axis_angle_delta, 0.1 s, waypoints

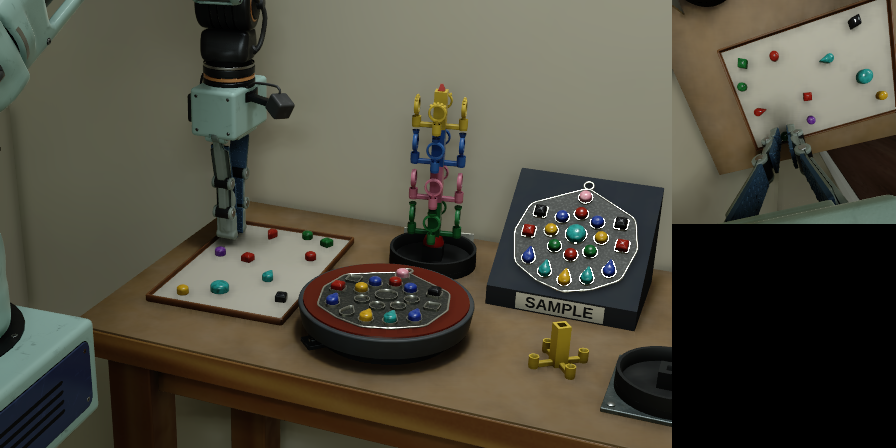R 654 31 32, -1 0 -100, -100 4 1, 13. Base. Camera -564 -524 575, 88 30 -38, 33 -94 2

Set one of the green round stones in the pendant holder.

position: -0.8 -1.1 1.6; rotation: 0.48 -0.06 -0.87 0.7; gripper: 0.9
base: 0.1 0.0 0.1
